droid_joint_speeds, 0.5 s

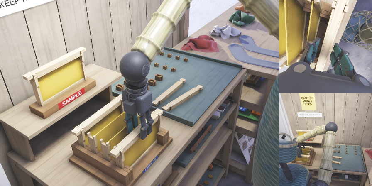R joints 128 8 64 114 -59 -60 -1, 533 163 1013, 0 0 -100, -100 0 0, 44. Torso joints 612. Base. Camera 83 707 1614, 53 -65 -55, -80 -60 -5

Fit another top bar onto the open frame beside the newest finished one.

[0.06, 0.15, 0.04, 0.02, 0.06, -0.12, -0.11, 0.60, 0.000, 0.000, 0.000, 0.000]
